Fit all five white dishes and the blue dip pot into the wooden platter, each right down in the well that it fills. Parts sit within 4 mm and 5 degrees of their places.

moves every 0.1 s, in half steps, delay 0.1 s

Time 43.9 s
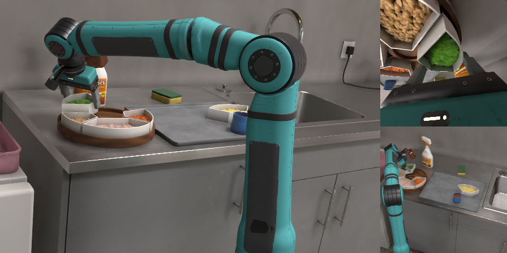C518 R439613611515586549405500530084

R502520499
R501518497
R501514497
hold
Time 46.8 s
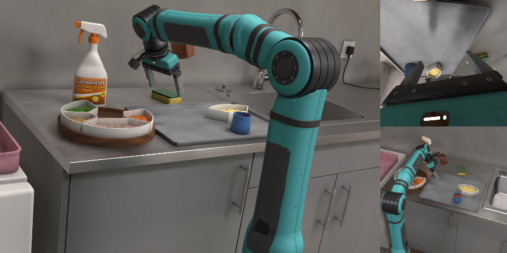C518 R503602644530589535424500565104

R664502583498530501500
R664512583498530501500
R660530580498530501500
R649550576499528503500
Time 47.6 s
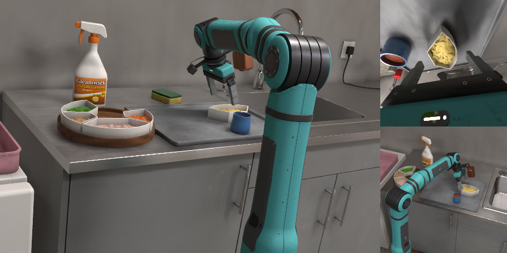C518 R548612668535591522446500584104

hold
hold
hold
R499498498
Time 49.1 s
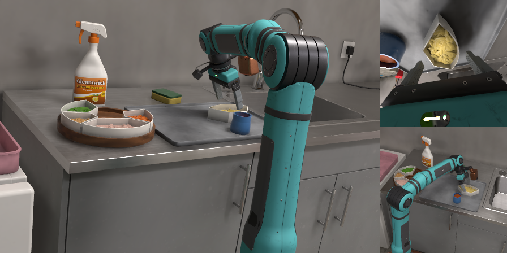C518 R551614669536591522447500585104

R514538506
R512534505
R508528503
hold
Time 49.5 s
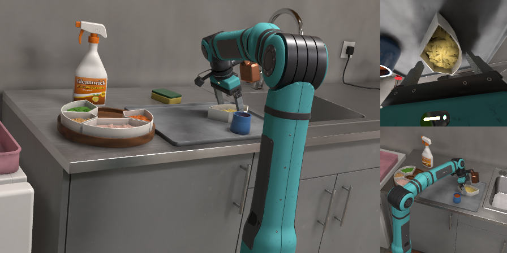C518 R553621671535591522447500585104

hold
hold
hold
R502498499500500500470
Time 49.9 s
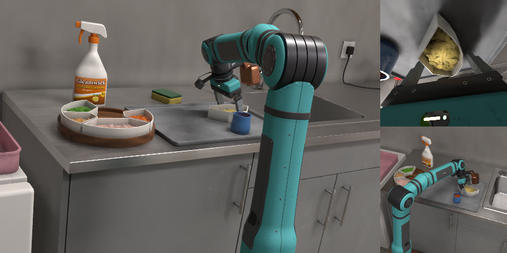C518 R553622671535591523447499585104

hold
hold
R499498498
R499496498
R499482498
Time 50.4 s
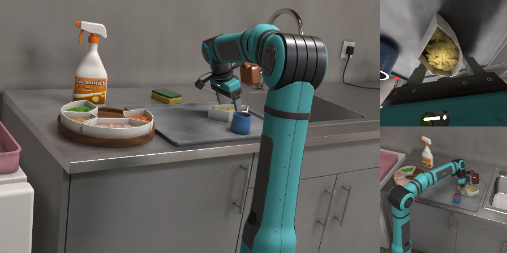C518 R553622671535591523447500585084

R498464496
R485430488500504500500
R464404478500508500500
R431402461500514500500
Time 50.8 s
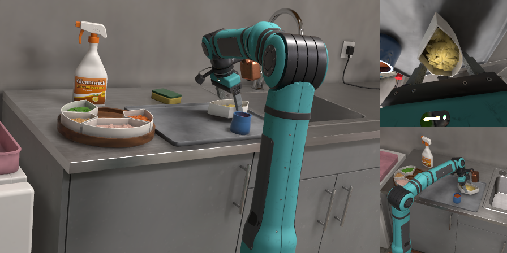C518 R551614670536591522449500586084

R398418445500520500500
R371446431500526500500
R353472420500530500500
R344488416498532501500
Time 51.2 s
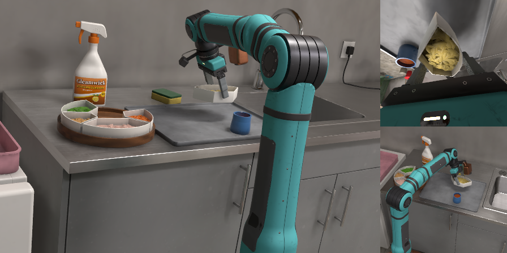C518 R534604661538591518460499592084

R341496413498532501500
R339498414498532501500
R339498414498532501500
R339498414498532501500
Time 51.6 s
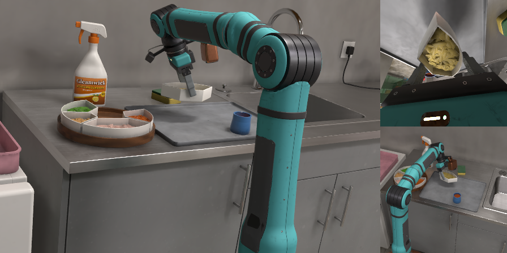C518 R508603648541591511476499597084

R341498413498532501500
R341498413498532501500
R341500413498532501500
R348502418498532501500
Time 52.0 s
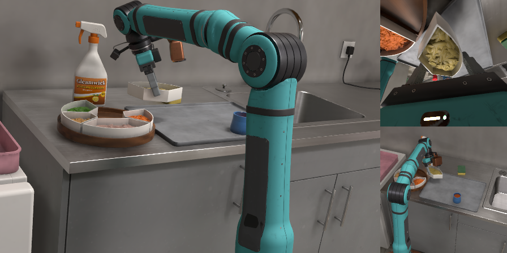C518 R483603634542591503493499600084

R361508425498528501500
R390514439498522501500
R422518457499516503500
R457514473
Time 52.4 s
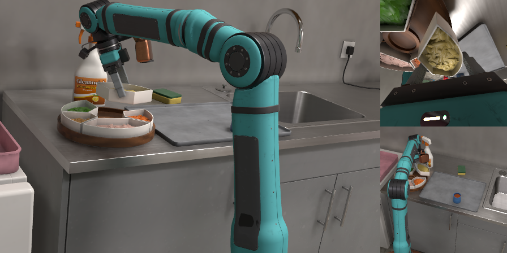C518 R465605625543590498506499600084

hold
R495502494
R499498498500502500500
R502498499
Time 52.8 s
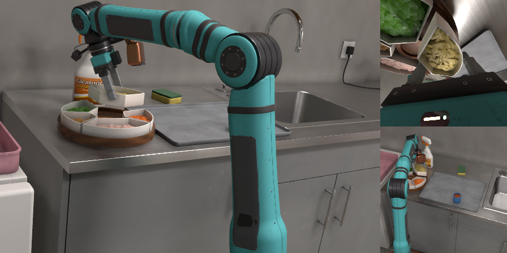C518 R461606623542591497509500600084

hold
R504498498
R504508498
R505520497
R505530497
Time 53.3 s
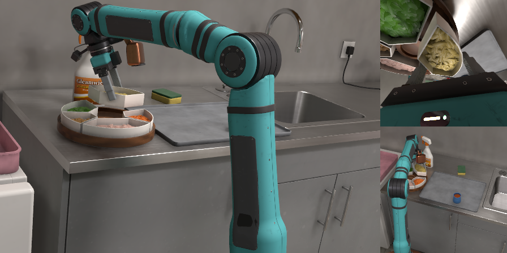C518 R461607623542591496509500600084

R505536497500502500500
R504534498
R502530499
R502526499
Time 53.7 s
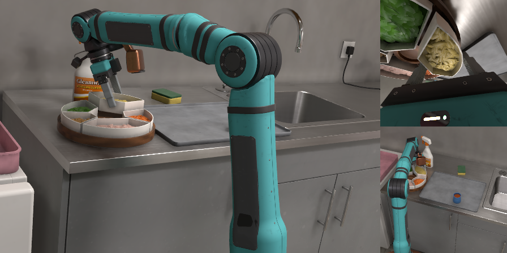C518 R462613623542591496510500600084

R502522499
R502518499
R504514498
hold
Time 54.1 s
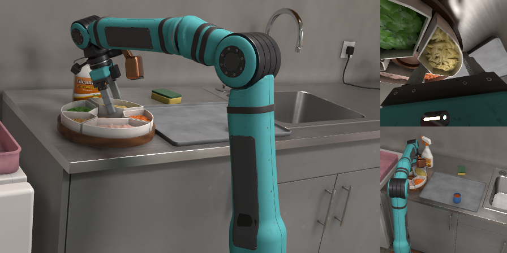C518 R462617623542591496510500599084

hold
hold
R502500499500500500512
hold
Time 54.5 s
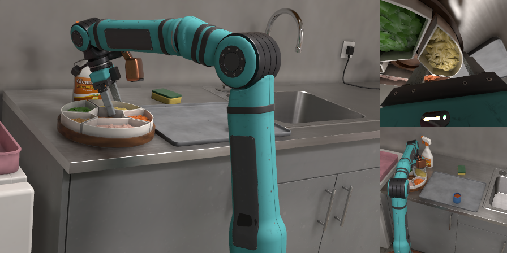C518 R462618623542591496510500599084

hold
hold
R502494499
R501482497
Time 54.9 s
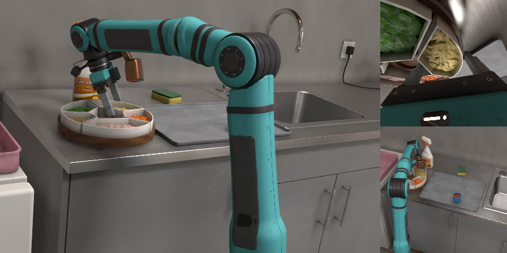C518 R462618623542591496510500599096

R501464497
R504436498
R506418499500498500500
R523424502500490500500
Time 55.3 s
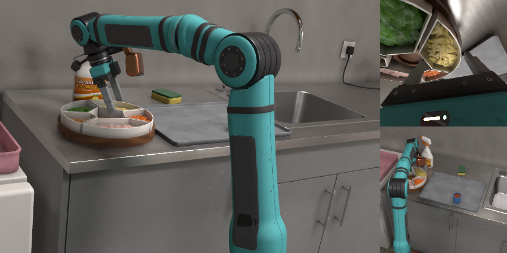C518 R462611623542591496510500600096

R545444504499480498500
R583468509500462496500
R617484514500444496500
R646492517502430495500
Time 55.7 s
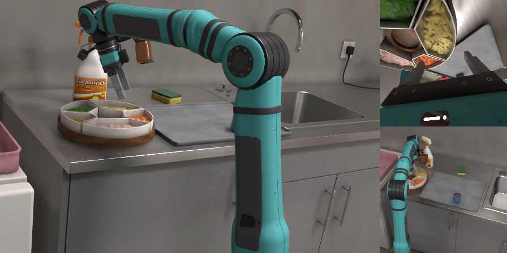C518 R472604624543590503493500600096

R661494521504420494500
R668496522503416492500
R671496523505414493500
R671496523505412493500
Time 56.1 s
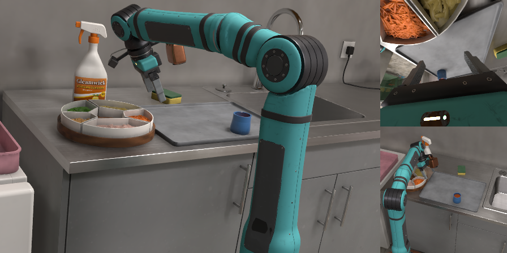C518 R497604628540589522451501587096

R672496520508412494500
R669496519508412494500
R667496518509414495500
R655496517509420495500
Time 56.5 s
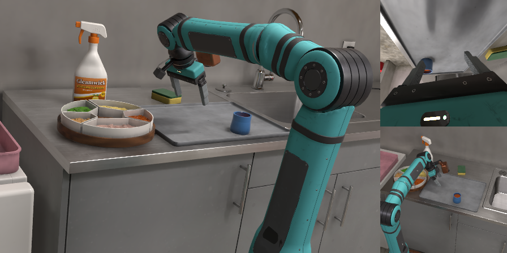C518 R523604631527587540417500555096

R642496515510426497500
R631500514510432497500
R621506512510436497500
R613514510510442497500
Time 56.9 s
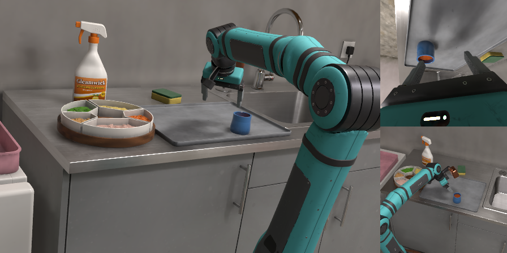C518 R545604634510586551402500519096

R594520508508452498500
R573522506506464499500
R547518503504476500500
hold
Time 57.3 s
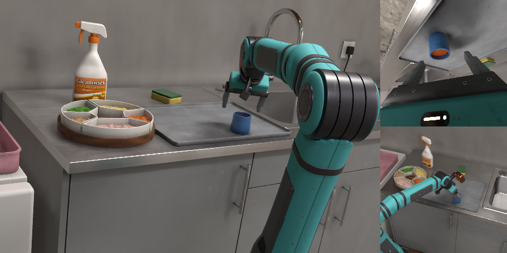C518 R557607635499584554400500497096

hold
hold
hold
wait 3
R498510505
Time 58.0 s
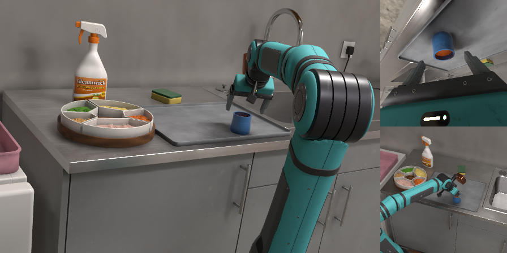C518 R559608635496583555400500493096

R497520513
R497532517
R497534517
R498530514
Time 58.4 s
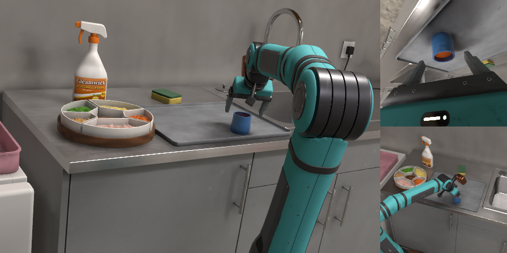C518 R558611637496584555400500493096

R498522510
hold
R501506502
hold
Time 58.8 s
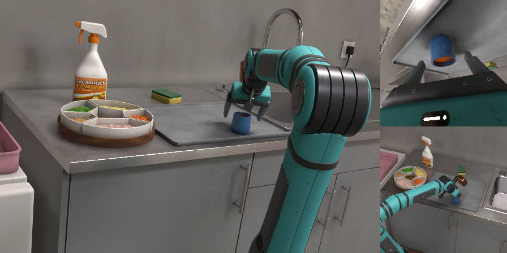C518 R558615639496584555400500493096

hold
hold
hold
R501498497500500500460
R501498497500500500460
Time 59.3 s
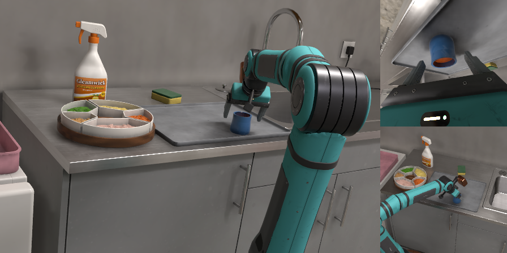C518 R558616639496584555400500493094

R501498497500500500463
hold
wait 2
R499490498
R499474498
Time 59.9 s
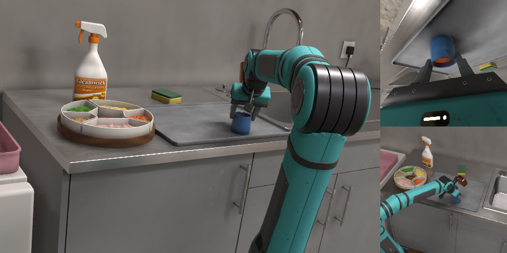C518 R558616639497584555400500493057

R490446494501498502500
R474414489501494502500
R441400476501488502500
R405408463500478500500
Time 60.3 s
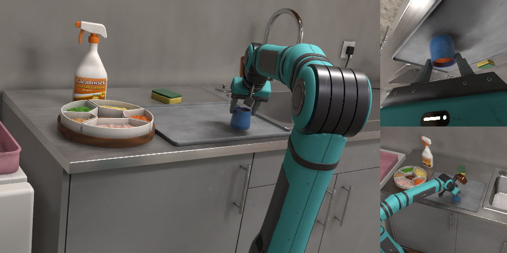C518 R556607638495584555400500492057

R369432450500470500500
R344460441500464500500
R329480435501460502500
R324492433501458502500
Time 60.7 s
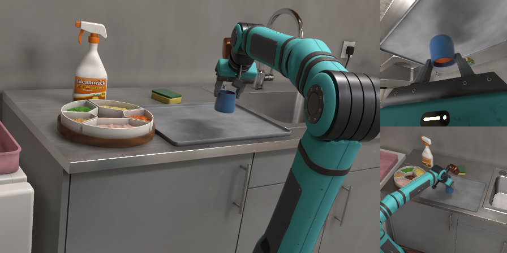C518 R539598632489584554402500479057

R321496432499456503500
R320498430499456503500
R320498428499456503500
R320498428499458503500
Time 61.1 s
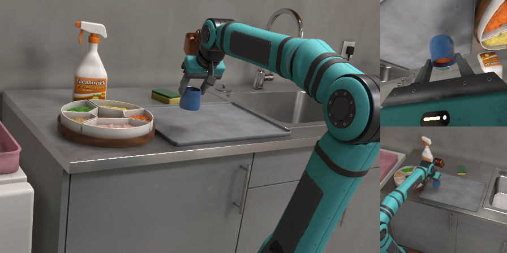C518 R508597621476584549411501455057

R320498428499458503500
R321498427499458503500
R328498431498458501500
R341498435498462501500
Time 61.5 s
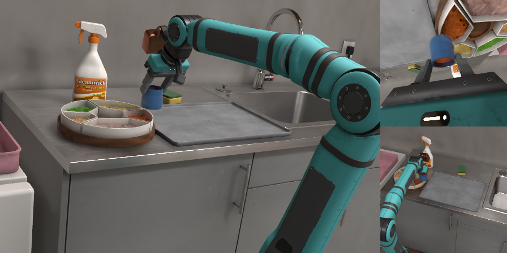C518 R480597611466584543423501437057

R369500446498468501500
R407502460499476503500
R444508475
R473516487501492502500
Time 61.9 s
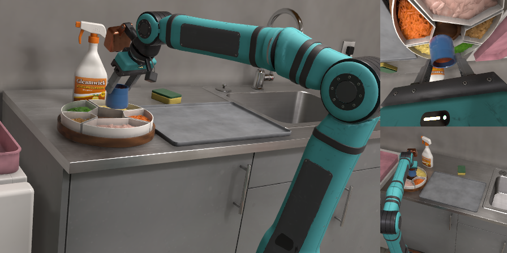C518 R460597603459584536434500425057

R490516494
R498512496
hold
hold
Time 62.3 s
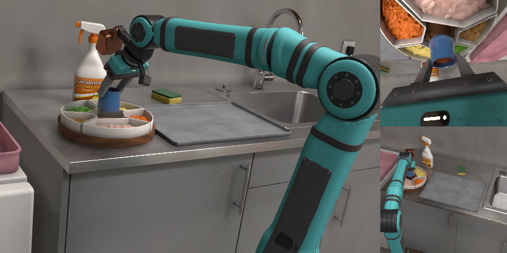C518 R458600602458584535436500423057

hold
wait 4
R504498500
hold
hold
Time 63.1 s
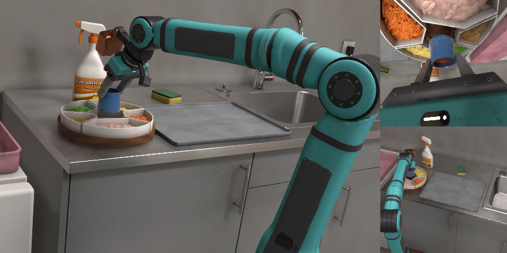C518 R458600602458584535436500423057

R502496499
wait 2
R501508497
R500520496
R498530496
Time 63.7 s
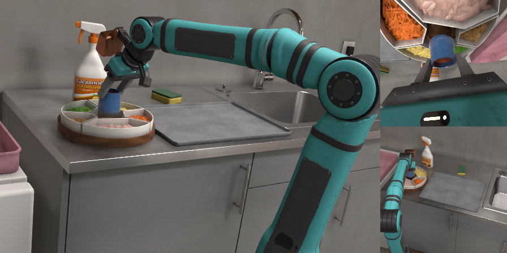C518 R458601602458584535436500423057

R498534496
R501534497
R501532497
R501526497
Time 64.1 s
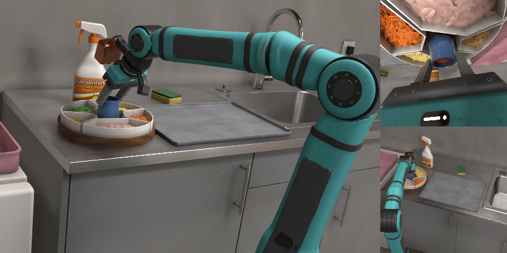C518 R458607602458584535436500423057

R501522497
R502518499
R502514499
hold
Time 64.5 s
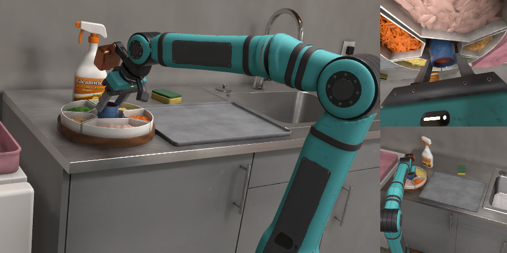C518 R457611602458584535436500423057

R504504498
hold
hold
hold
R501498497500500500522
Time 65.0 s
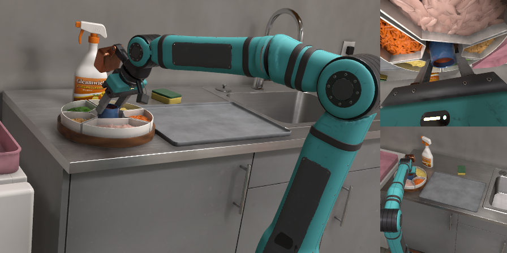C518 R458612602458584535436500423057

hold
hold
hold
R502496499
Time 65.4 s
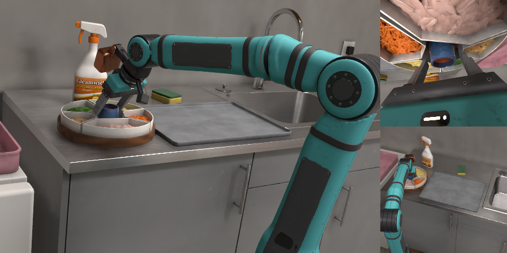C518 R458612601458584535436500423079

R504486498
R508470494
R519440484
R531412473
R545390461
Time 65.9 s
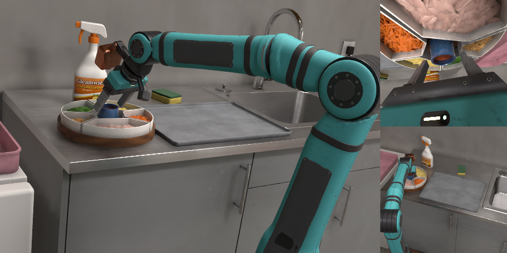C518 R459607600458584535436500423079

R553386455
R549404459
R538430469
R522460482
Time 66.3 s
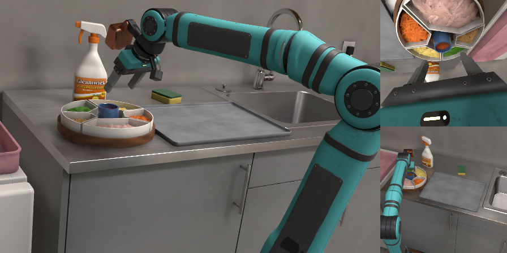C518 R466590594458583535436500423079

R511478490
hold
hold
hold
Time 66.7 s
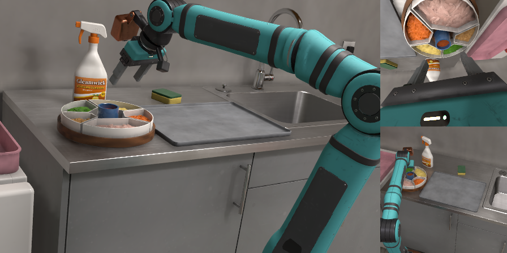C518 R468587593458584535436500423079

hold
hold
hold
hold
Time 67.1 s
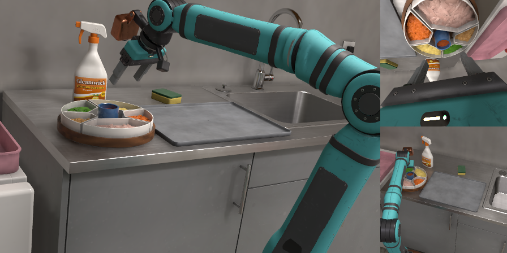C518 R468587593458584535436500423079

hold
hold
hold
hold
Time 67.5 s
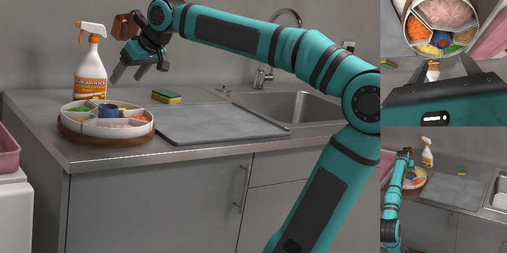C518 R468587593458584535436500423079

done
